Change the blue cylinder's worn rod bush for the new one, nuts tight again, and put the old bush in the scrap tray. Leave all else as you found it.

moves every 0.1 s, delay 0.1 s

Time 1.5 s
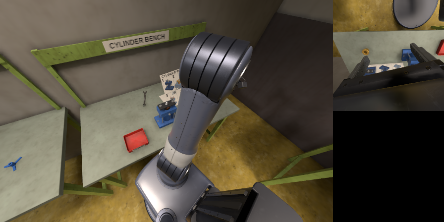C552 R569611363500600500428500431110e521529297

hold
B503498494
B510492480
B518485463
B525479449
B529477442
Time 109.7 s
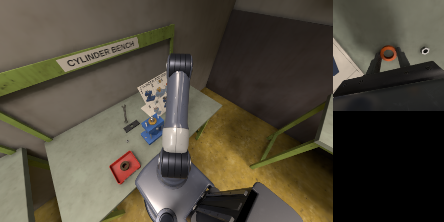C551 R514693384500600500567500425041e512557350

R500474499
R498463497
R495457495
R491451491
R487447488
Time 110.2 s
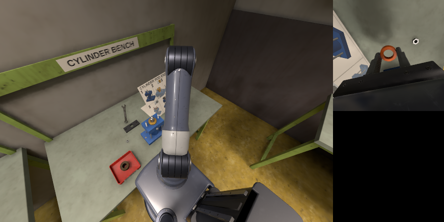C551 R512676383500600500566500425041e511547340

R483446484
R480448481
R476452478
R473455476
R471461474
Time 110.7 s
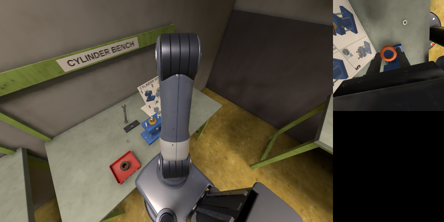C551 R502648373500600501567500425041e506531315

R469467473
R469474473
R471481474
R473488476
R476494479
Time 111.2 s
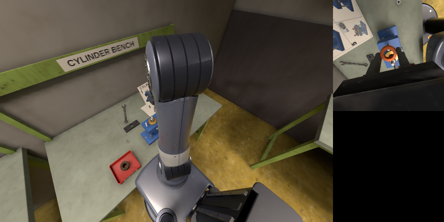C551 R486633359500600501567500425041e504524294

R480501482
R484506486
R490509491
R494510495
R498506498
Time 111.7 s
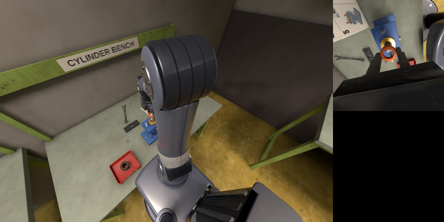C551 R477635351500600500567500425041e503524290

R500502500
hold
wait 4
R501501501
hold
hold
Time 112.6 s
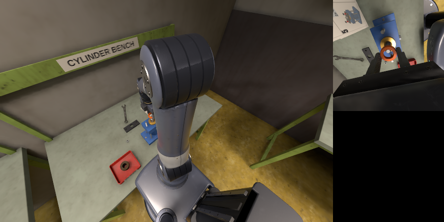C551 R477636351500600500567500425041e503524291

hold
R500506500
R500513501
R500515501
R500515500
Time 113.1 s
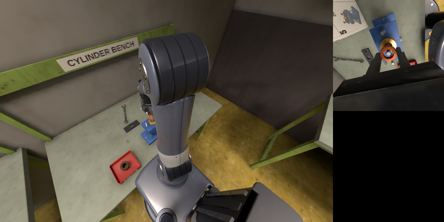C551 R477640352500600500567500425041e502524293

R500515500
R501515500
R501514500
R501512500
R500509500
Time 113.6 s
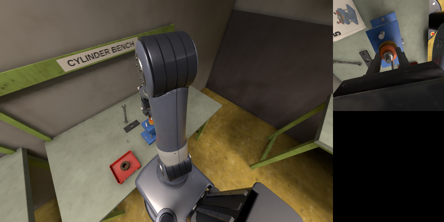C551 R477648351500600500567500425041e499526300

R500505500
hold
R501501500
hold
hold
R500500500
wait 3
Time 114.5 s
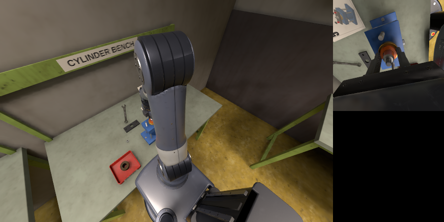C551 R476650351500600500567500425041e498526302

R501500500500500500513
hold
hold
hold
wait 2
R500487500500500500510
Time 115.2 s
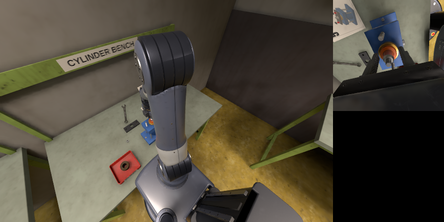C551 R477650351500600500567500425054e498526302

R498475501
R490469503
R479471507
R463486512
R451506515
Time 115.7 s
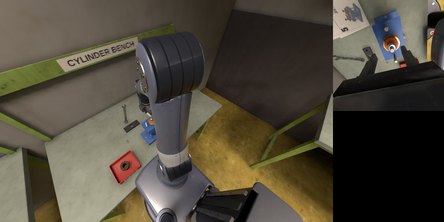C551 R473639353500600500567500425064e500525295

R448523516
R451533515
R457540514
R461544512
R467544510
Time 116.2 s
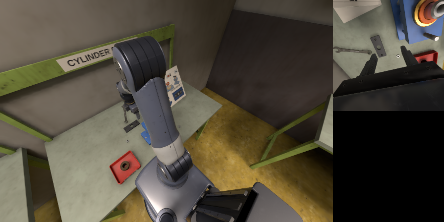C551 R446650361501600500567499425064e483533312

R473543508
R480540507
R485536505
R489531503
R493527502
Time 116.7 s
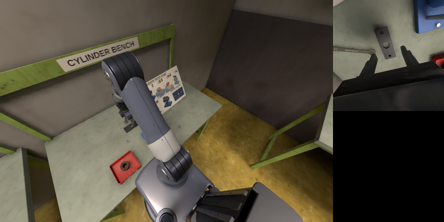C551 R432672365500600500567499425064e467547326

R496522502
R499516501
R500508500
hold
R501500499
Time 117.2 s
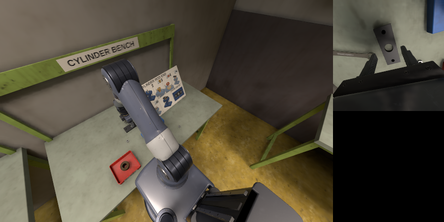C551 R430683366500600500567500425064e462554331

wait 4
R501499499
hold
hold
R501506500
R501513500
R501516500
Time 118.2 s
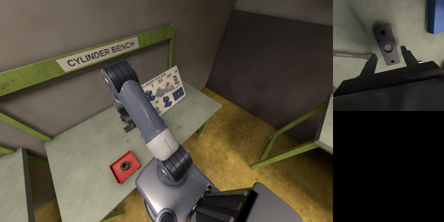C551 R430684366500600500567500425064e461555332

R501515500
R501513500
R501510500
R501506499
R500504499
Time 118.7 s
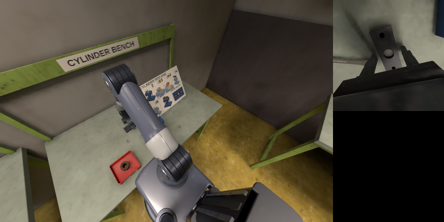C551 R430692366500600500567500425064e459560335

hold
R501500500
R501499500500500500460
R501499500500500500460
R501500500500500500460
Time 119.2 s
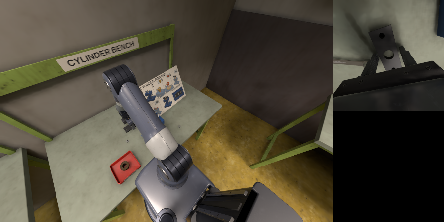C551 R430693366500600500567500425059e458561335

R501500499500500500460
R501500500500500500490
R501500500500500500490
R501500500500500500490
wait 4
R501487499
R502472499
R504459499
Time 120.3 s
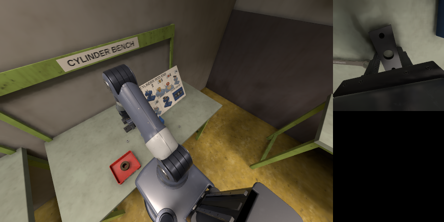C551 R430692366500600500567500425048e459560334

R507450498
R513444496
R519442494
R525444492
R529445491
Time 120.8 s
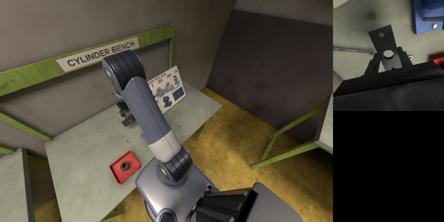C551 R435665364500600500567500425048e471542322

R534448489
R539452488
R542459487500500500500
R542467487
R542475487
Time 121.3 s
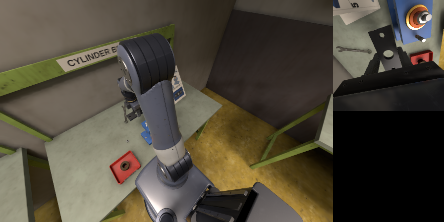C551 R452641359500600500567500425048e491528304

R541483487
R536493489
R530502491
R520510494
R511515497
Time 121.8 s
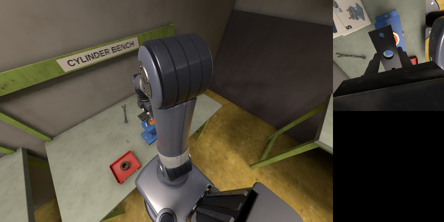C551 R474633352500600500567500426048e502524291

R505515499
R502512500
R500506500
hold
hold
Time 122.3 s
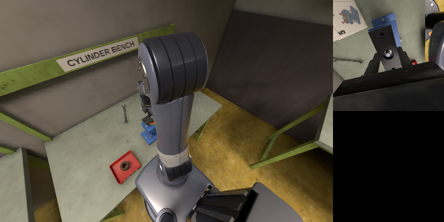C551 R477640351500600500567500425048e501525294

hold
hold
R501500500
R500501500
R500503500
R500504500
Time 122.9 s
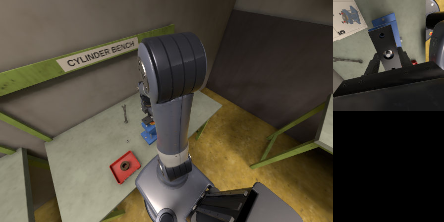C551 R476641351500600500567500425048e501525294

R501504500
R501504500
R501504500
R500504499
R500503500
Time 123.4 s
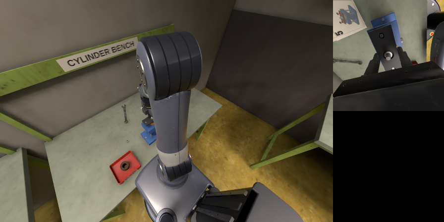C551 R477644351500600500567500425048e500525297

R500503500
R501504500
R501504499
R500501500
R500499500
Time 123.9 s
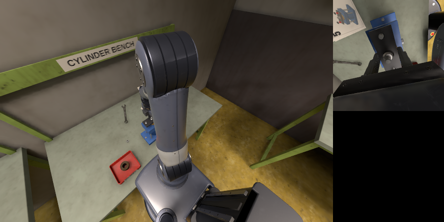C551 R477647351500600500567500425048e499526299

hold
hold
R501500500500500500512
hold
hold
hold
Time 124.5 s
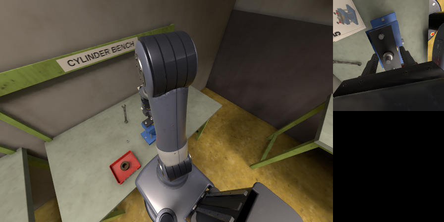C551 R477647351500600500567500425060e499526300

hold
hold
R500487499500499500470
R498474496500497500500
R491472484500491500500
R482479472500483500500
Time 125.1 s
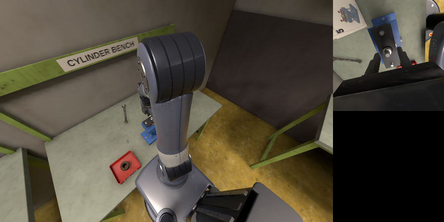C551 R476640350500600500569500428042e501525295

R469493464500477500500
R459507463500475500500
R454523469499473500500
R454534479499473500500
R455543488499473501500
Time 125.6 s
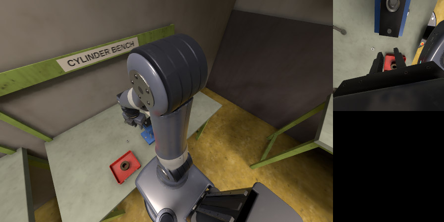C551 R456643333501600500594499465030e499524289

R458547495500473501500
R463547500500475501500
R469544503499477501500
R475541505499479501500
R479537506500482501500
